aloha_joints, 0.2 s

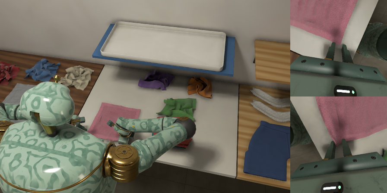R joints 81 39 -108 126 -160 86 -16, 384 -120 30, 27 9 -96, 96 -2 27, 22. L joints 63 50 -92 131 59 -76 23, 368 122 30, 30 -30 -91, -96 -11 -27, 22. Torso joints 317. Base. Camera -322 -451 1217, 64 20 -74, 25 -97 -4
[1.095, 0.879, -1.603, 2.290, 1.024, -1.330, 0.406, 0.20, 1.419, 0.677, -1.888, 2.204, -2.792, 1.493, -0.283, 0.20, 0.317, 0.000, 0.000, 0.000]

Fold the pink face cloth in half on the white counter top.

[1.140, 0.856, -1.614, 2.280, 1.149, -1.388, 0.397, 0.20, 1.430, 0.676, -1.867, 2.191, -2.679, 1.493, -0.334, 0.20, 0.317, 0.000, 0.000, 0.000]
